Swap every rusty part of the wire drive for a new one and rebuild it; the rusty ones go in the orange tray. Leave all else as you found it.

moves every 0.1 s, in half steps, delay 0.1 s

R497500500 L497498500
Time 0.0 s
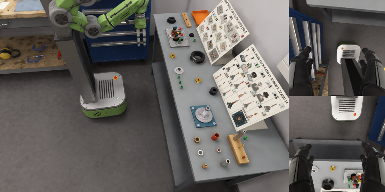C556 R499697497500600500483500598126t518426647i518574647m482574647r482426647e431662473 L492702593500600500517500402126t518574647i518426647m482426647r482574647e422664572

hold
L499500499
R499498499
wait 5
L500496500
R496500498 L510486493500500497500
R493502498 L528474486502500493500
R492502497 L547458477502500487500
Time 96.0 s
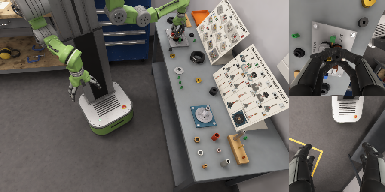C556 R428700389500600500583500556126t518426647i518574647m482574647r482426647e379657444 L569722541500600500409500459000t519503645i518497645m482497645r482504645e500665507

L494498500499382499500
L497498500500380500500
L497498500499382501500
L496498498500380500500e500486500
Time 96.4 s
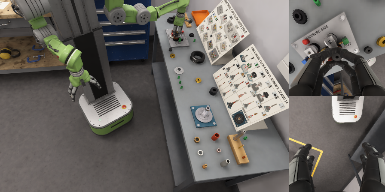C556 R428699389500600500583500556126t518426647i518574647m482574647r482426647e379657444 L569722542500600500473500404000t519503646i518497645m482498645r482504645e499662506

L496498498500380500500t499494496i500510495m500511494r500490494
L496498498500388500500t499503499i500498500m500498499r500501499
L497498500500428500500t499510501i500489502m500489501r500509501
L497496500500482500500t500510501i500487502m500487502r500511502
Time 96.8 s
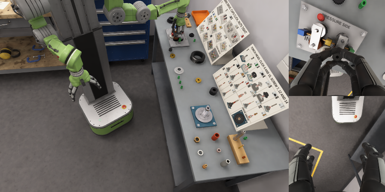C556 R428699389500600500583500556126t518426647i518574647m482574647r482426647e379657444 L568722542500600500555500416000t519504645i518498644m482498645r482504645e499658507

L499496499500544500500t500510502i500486503m500487503r500512503
L499498499500592500500i500493501m500494501r500507501
L499500499500616500500t500501500i500498500m500499500r500502500e500524500
L497500500500620500500t500499500i500501500r500499500
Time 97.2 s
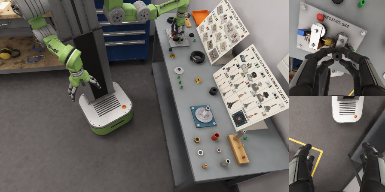C556 R428699389500600500583500556126t518426647i518574647m482574647r482426647e379657444 L568722541500600500535500407015t519515647i518485647m482485647r482515647e500659507

L497500500500620500500r500498500
L499496501500620500500
L497498500500620500500
L497498500500620500500
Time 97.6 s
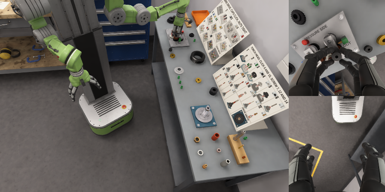C556 R428699389500600500583500556126t518426647i518574647m482574647r482426647e379657444 L568722541500600500450500413013t519514647i518485647m482485647r482514647e500663507

L499498499499618499500
L499498499500618500500
L497498500500618500500
Re500498500 L499498501500620500500e504520502
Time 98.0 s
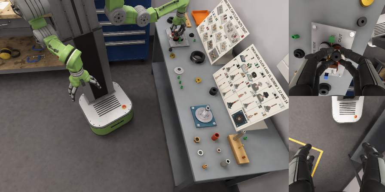C556 R428699389500600500583500556126t518426647i518574647m482574647r482426647e379657444 L568722541500600500402500482013t519514647i518486647m482486647r482514647e500666507

L499498501500620500500
L499500499500620500500
L499498499500620500500
L499498499501618499500
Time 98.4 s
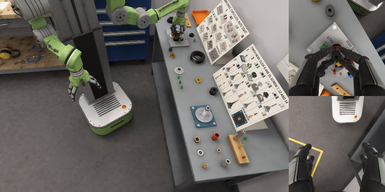C556 R428699389500600500583500556126t518426647i518574647m482574647r482426647e379657444 L568722541500600500424500565013t519514647i518486647m482486647r482514647e500669507

L497498500501618499500
L497498500500618500500
L497498500500620500500
L499498499500620500500
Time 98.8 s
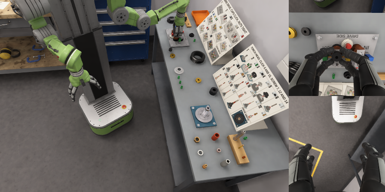C556 R428699389500600500583500556126t518426647i518574647m482574647r482426647e379657444 L568722541500600500501500600013t519514647i518486647m482486647r482514647e500672507

L497498500501620499500
L497498500501618499500
L497498500500620500500
L499498499500620500500t500497500i500503500m500503500r500497500
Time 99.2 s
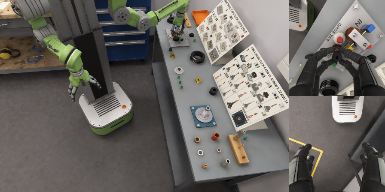C556 R428699389500600500583500556126t518426647i518574647m482574647r482426647e379657444 L568722541501600500577500563013t519514647i518486647m482486647r482514647e501675507

L497500500500620500500t500495500i500506500m500505500r500495500
L500498500501612499500t500495500r500495500
L497498500501570499500t500495500i500506500m500505500r500495500
L497498500500526500500t500495500i500506500m500505500r500495500
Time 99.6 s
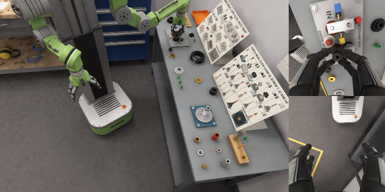C556 R428699389500600500583500556126t518426647i518574647m482574647r482426647e379657444 L568722541500600500597500476003t519510647i518490647m482490647r482510647e501677507

Lt500495500m500505500r500495500
Lt500498499i500504498m500503499r500496498
L497498500500492500500t500492497i500511495m500510496r500489495
L497498500500452500500t500488494i500518491m500516492r500482491
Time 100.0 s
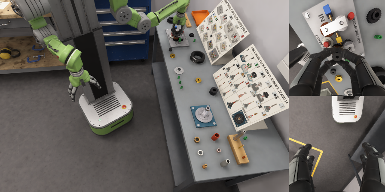C556 R428699389500600500583500556126t518426647i518574647m482574647r482426647e379657444 L568722541500600500596500472000t519507647i518493648m482493647r482508647e501677508

L497498500500406500500t500486493i500520490m500518491r500480490e500500500
L497498500500384500500t499490495i500515493m500516492r500483492
L497496500500382500500t499488494i500516492m500515492r500484492
L497496500500380500500t499486493i500518490m500517490r500483490
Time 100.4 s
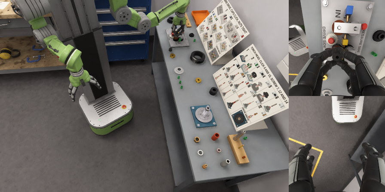C556 R428700389500600500583500556126t518426647i518574647m482574647r482426647e379657444 L568722541500600500596500527000t519505646i518498646m482496645r482503645e501676507

L499498501500380500500m500517491
L499498501500380500500
L496496501500380500500
L496498501500380500500m500518490r500483491
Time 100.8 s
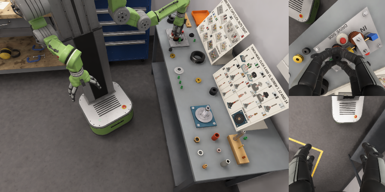C556 R428699389500600500583500556126t518426647i518574647m482574647r482426647e379657444 L569722541500600500541500591000t519505646i518498646m482496646r482502645e501673507

L496498501500380500500
Re500498500 L496496501499380499500e499492501
L496498501499382499500
L497498500500382500500
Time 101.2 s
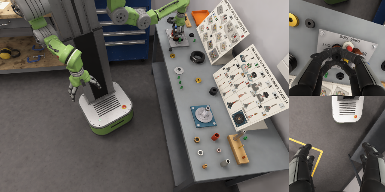C556 R428699389500600500583500556126t518426647i518574647m482574647r482426647e379657444 L569722541500600500456500590000t519505646i518498646m482495646r482502645e500671507

L497496500500380500500i500518490r500484491
L497498500500380500500
L497498500499380499500
L497496500499380499500
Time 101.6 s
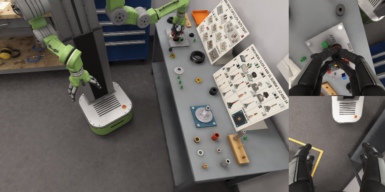C556 R428700389500600500583500556126t518426647i518574647m482574647r482426647e379657444 L569722541500600500403500524000t519505646i518498646m482494646r482501645e500667507

L497496500500380500500e500488500
L497498500500380500500
L497498500500380500500
L496498501499380499500
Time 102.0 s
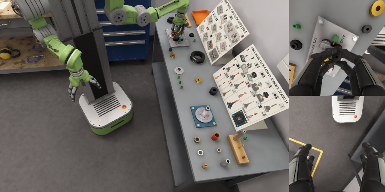C556 R428699389500600500583500556126t518426647i518574647m482574647r482426647e379657444 L569722541500600500427500432000t519505647i518498646m482495646r482501645e500663507

L496498501499380499500
L497496500500382500500e500488500
L497498500500382500500
L497498500500380500500t500491495i500511493m500513493r500491494
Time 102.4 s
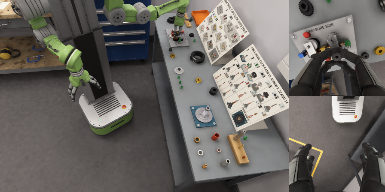C556 R428700389500600500583500556126t518426647i518574647m482574647r482426647e379657444 L569722541500600500505500400000t519505647i518498646m482495646r482501645e499660506

L497496500500388500500t500501498i500498498m500501498r500503499
L497498500500430500500t499508500i500489501m500492501r500511501
L497496500500482500500t499509501i500487502m500490502r500512502
L497494500500544500500t499509501i500486503m500489502r500513502
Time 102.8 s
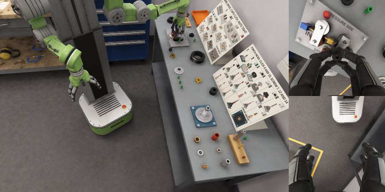C556 R428699389500600500583500556126t518426647i518574647m482574647r482426647e379657444 L568722542500600500563500422000t519507645i518497644m482495645r482504644e499658506

L499496499500594500500i500490502m500495501r500508502e500518500
L499498499500618500500t500501500i500497501r500502501
L497500500500622500500t500499500i500501500r500499500
L497498500500624500500m500501500
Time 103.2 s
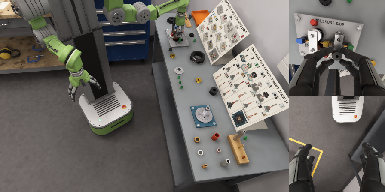C556 R428700389500600500583500556126t518426647i518574647m482574647r482426647e379657444 L568722541500600500513500401016t518515646i518483647m482485647r482516647e500660507

L497498500500622500500
L500498500500622500500
L500498500500622500500
Re500498500 L499498499500622500500i500501500e501522501
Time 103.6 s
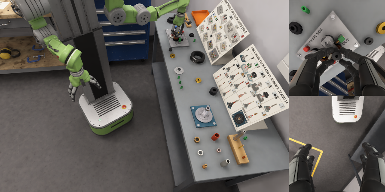C556 R428699389500600500583500556126t518426647i518574647m482574647r482426647e379657444 L568722541500600500431500428013t518514647i518485647m482486647r482514647e500663507

L497498500500622500500
L497496500500622500500
L497498500500622500500
L497498500500622500500
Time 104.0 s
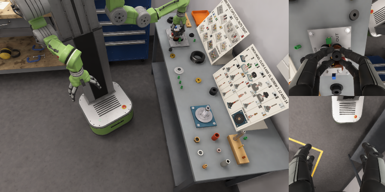C556 R428700389500600500583500556126t518426647i518574647m482574647r482426647e379657444 L568721541500600500400500509012t518514647i518486647m482486647r482514647e500667507

L497498500500622500500
L497498500500622500500
L499498499500622500500
L499498499500624500500
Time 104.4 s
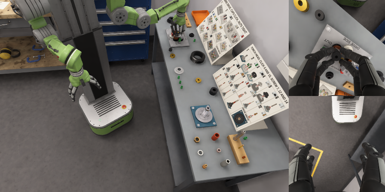C556 R428699389500600500583500556126t518426647i518574647m482574647r482426647e379657444 L568721541500600500445500584012t518514647i518486647m482486647r482514647e500670507

L497498500500622500500
L497500500500622500500
L499498501501622499500
L500498500501622499500
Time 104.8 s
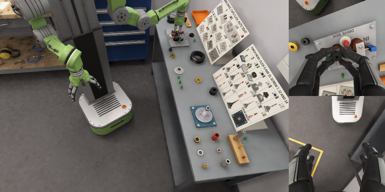C556 R428699389500600500583500556126t518426647i518574647m482574647r482426647e379657444 L568721541500600500531500595012t518514647i518486647m482486647r482514647e501672507

Re500498500 L499498499500622500500t500497500i500504500m500503500r500497500e504520502
L499498499500622500500t500495500i500506500m500505500r500495500
L497498500500614500500m500506500r500495500
L497498500500572500500t500495500i500506500m500506500r500495500
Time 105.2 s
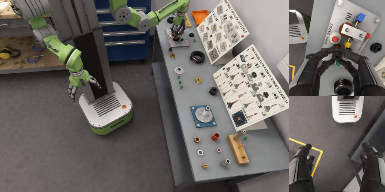C556 R428699389500600500583500556126t518426647i518574647m482574647r482426647e379657444 L568721541500600500594500535007t518512647i518489647m482488647r482512647e501676507

L497496500500528500500t500495500i500506500m500506500r500498500
Lt500495500m500501499r500500499
Lt500496498i500507496m500508496r500492496
L497500500500490500500t500492495i500513492m500514493r500485493
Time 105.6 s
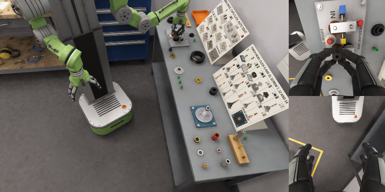C556 R428699389500600500583500556126t518426647i518574647m482574647r482426647e379657444 L568721541500600500600500503000t518508647i518493648m482492648r482511647e502677508

L497500500500450500500t500491495i500514492m500515493r500484494
L497498500501404499500t500490495
L497496500501382499500i500514493m500515493r500486494
L497496500499378499500t500489495i500515492m500517492r500485493
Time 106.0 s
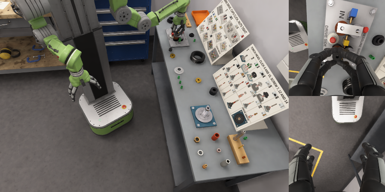C556 R428700389500600500583500556126t518426647i518574647m482574647r482426647e379657444 L568721541500600500588500548000t519507646i518496646m482494646r482506646e501675507

L499496501499378499500t500487494i500517491m500518490r500483491
L499496501500378500500i500518491m500519490r500482491
L497496500500378500500
L497496500500378500500e500488500
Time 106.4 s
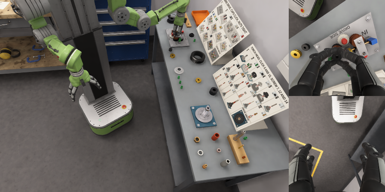C556 R428699389500600500583500556126t518426647i518574647m482574647r482426647e379657444 L568721541500600500529500596000t519506646i518496646m482494646r482506645e501673507

L496496501500378500500i500518490
L496496501499378499500
L496496501499378499500
L496496501500378500500
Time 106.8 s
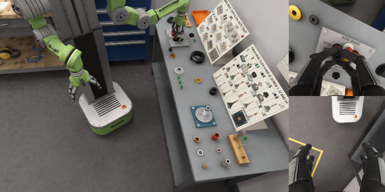C556 R428699389500600500583500556126t518426647i518574647m482574647r482426647e379657444 L569721541500600500443500582000t519506646i518496646m482494646r482505645e500670507

L496496501500378500500e501488501
L496496501500376500500
L496496501499378499500
L496496501499378499500
